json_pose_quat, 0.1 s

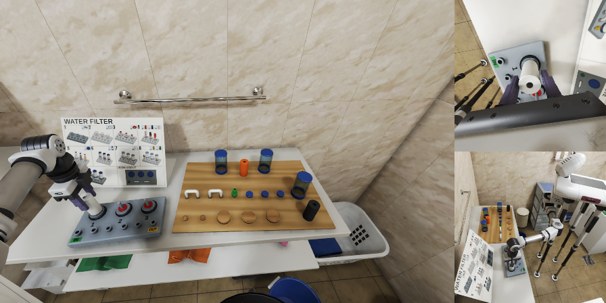R 420 594 928, -1 0 -100, 88 47 -1, 45. Base. Head 20 39. Camera 250 29 1427, 73 27 -63, 34 -94 0
{"arm": {"position": [0.420, 0.594, 0.928], "rotation": [0.002, -0.513, -0.858, 0.003], "gripper": 0.045}, "base": [0.000, 0.000, 0.000], "head": [0.351, 0.682]}

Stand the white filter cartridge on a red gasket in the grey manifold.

{"arm": {"position": [0.420, 0.594, 0.926], "rotation": [0.002, -0.513, -0.858, 0.004], "gripper": 0.054}}
